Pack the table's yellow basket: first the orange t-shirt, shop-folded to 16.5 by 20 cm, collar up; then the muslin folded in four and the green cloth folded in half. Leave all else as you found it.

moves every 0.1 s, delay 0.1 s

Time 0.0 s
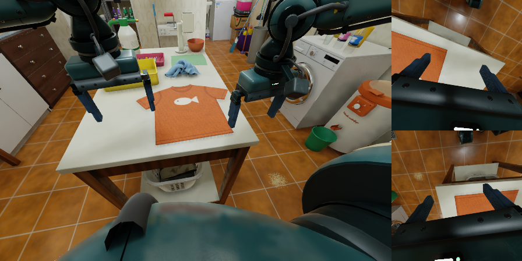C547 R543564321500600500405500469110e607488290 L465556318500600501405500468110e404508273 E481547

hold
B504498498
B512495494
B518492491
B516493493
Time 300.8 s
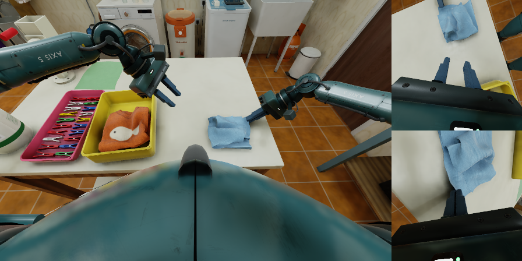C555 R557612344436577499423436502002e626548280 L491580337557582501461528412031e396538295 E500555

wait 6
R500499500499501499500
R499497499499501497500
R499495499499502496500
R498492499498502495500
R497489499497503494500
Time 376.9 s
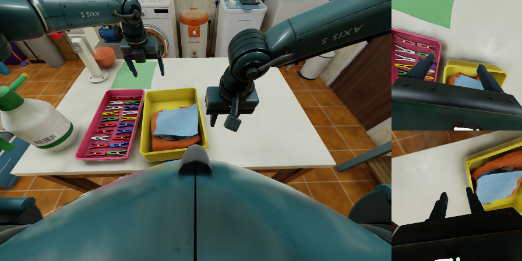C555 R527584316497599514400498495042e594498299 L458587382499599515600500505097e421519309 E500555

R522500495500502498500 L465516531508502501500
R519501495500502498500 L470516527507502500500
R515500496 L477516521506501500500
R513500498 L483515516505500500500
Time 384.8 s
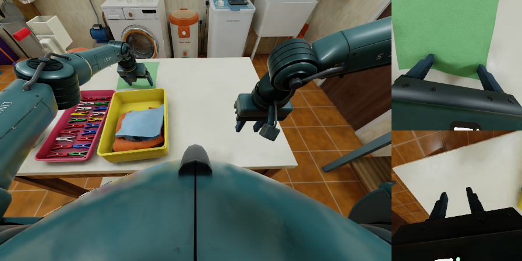C555 R544585313500599514400500498042e611501290 L440617404501594535600500497096e432545312 E500555

L538503497501508500500
L539503496500508500500
L537503496500508500500
L536503496501509500500
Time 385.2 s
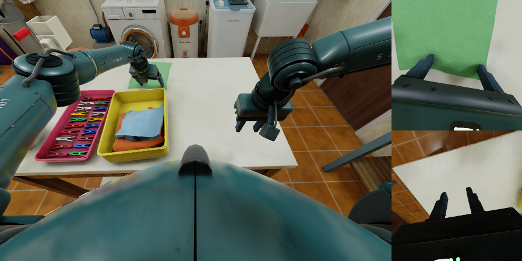C555 R544585313500599514400500498042e610501290 L454617403505593537599500487096e434544313 E500555

L535503496501511500500
L535502496501512500500
L534502496501512500500
L532501495501512500500
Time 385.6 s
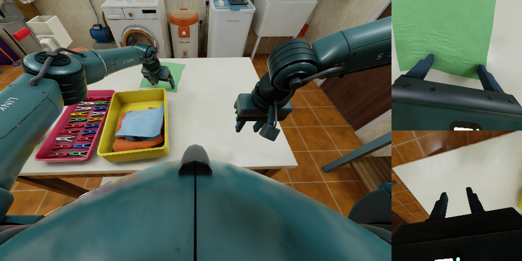C555 R544585313500599514400500498042e611501290 L469617401510592537596500473096e437543314 E500555

L530501494501513500500
L528501494501513500500
L526501492501512500500
L524501490500512500500
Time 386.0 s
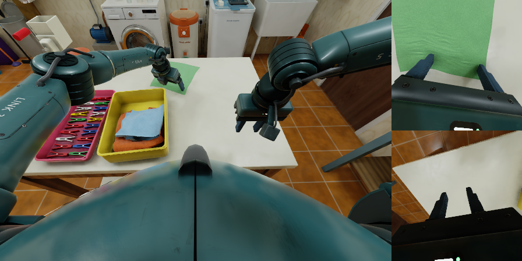C555 R544585313500599514400500498042e611501290 L481617399517592536590501456096e441544314 E500555

L523501488499512501500
L522501486498512501500
L521502485498512501500
L518502485498511501500
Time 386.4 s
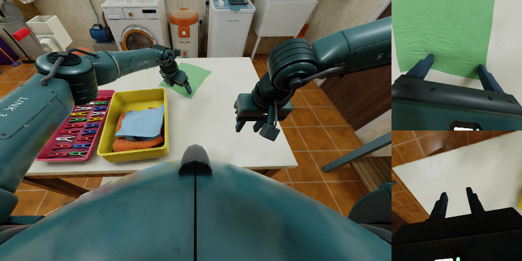C555 R544585313500599514400500498042e611501290 L491617394522592532581501441096e442544314 E500555

L515502485499510501500
L512502487499508501500
L509503489499506501500
L506503492499504501500
